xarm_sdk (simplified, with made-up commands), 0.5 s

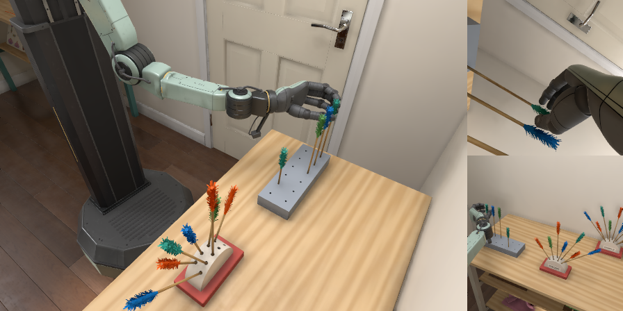R 718 335 976, 95 29 -10, -29 96 5, 23, tips 19 35 149, 27 77 150, 5 78 150, -16 78 145. Base. Camera 1019 -400 1492, -50 54 -68, 73 68 1
arm.set_servo_cartesian([718.3, 335.0, 976.4, 154.0, 83.9, 170.7])
arm.set_gripper_position(169)
arm.move_thumb(19.2, 35.2, 149.1)
arm.move_index(27.5, 76.8, 150.2)
arm.move_middle(4.9, 77.6, 149.8)
arm.move_ring(-15.8, 77.6, 145.2)
base.move(0.0, 0.0, 0.0)

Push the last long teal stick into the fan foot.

arm.set_servo_cartesian([718.1, 334.9, 976.8, 154.1, 83.9, 170.8])
arm.set_gripper_position(0)
arm.move_thumb(19.2, 42.2, 149.1)
arm.move_index(27.5, 69.3, 150.3)
arm.move_middle(4.9, 69.7, 149.9)
arm.move_ring(-15.8, 69.6, 145.2)
base.move(0.1, 0.0, 0.0)
